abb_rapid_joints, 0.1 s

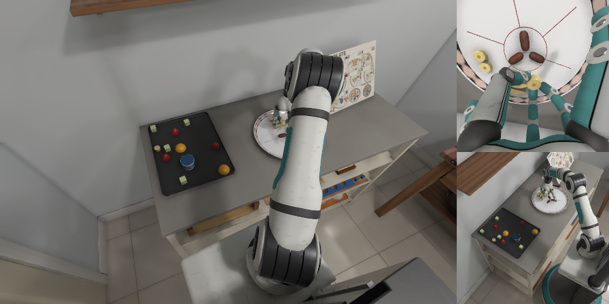R joints 38 48 76 0 56 -91, 568 -396 930, -1 1 -100, 61 80 0, 20, tips 0 -18 146, 111 -36 130, 12 16 146, -9 14 147, -110 -36 130. Torso joints 700. Base. Camera 10 152 1640, 55 -26 -79, -43 -90 0
MoveAbsJ [38.0,47.6,76.4,0.1,56.3,-90.7], vmax, fine, tool0;
g_MoveTo 20.2;
Set_thumb [0.0,-18.4,146.3];
Set_index [110.8,-36.0,129.8];
Set_middle [11.5,15.7,146.2];
Set_ring [-9.4,13.5,146.6];
Set_little [-110.4,-36.0,130.0];
Set_torso [700.3];
Set_base [0.0,0.0,0.0];

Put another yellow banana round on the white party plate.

MoveAbsJ [41.4,53.6,66.0,0.2,60.3,-91.7], vmax, fine, tool0;
g_MoveTo 5.3;
Set_thumb [0.0,-8.1,141.2];
Set_index [111.8,-36.4,128.8];
Set_middle [6.7,8.9,142.3];
Set_ring [-4.5,5.8,141.9];
Set_little [-111.6,-36.5,128.9];
Set_base [0.0,-0.1,0.0];
